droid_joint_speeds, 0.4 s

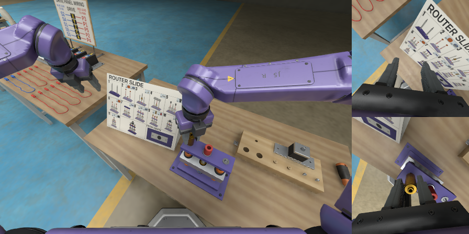R joints 136 29 68 119 100 91 33, 363 -51 249, 0 -1 -100, 30 -96 0, 31. L joints 148 57 46 101 77 94 16, 545 331 315, 34 6 -94, 18 -98 0, 51. Torso joints 685. Base. Head 0 50. Camera 127 0 637, 64 0 -77, 0 -100 0

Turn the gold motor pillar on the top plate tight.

[-0.08, 0.03, 0.07, 0.00, -0.08, 0.06, -1.97, 0.67, 0.00, 0.00, 0.00, 0.00, 0.00, 0.00, 0.00, 0.46, 0.000, 0.000, 0.000, 0.000, 0.00, 0.00]
